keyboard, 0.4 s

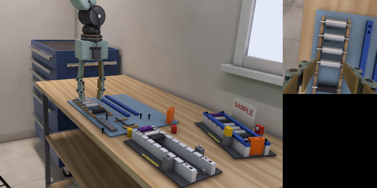R -202 357 1195, 0 100 0, 84 0 55, 69. Base. Camera 429, 2 27 96, 100 -6 0

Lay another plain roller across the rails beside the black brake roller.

> d1 f19 w1 x1
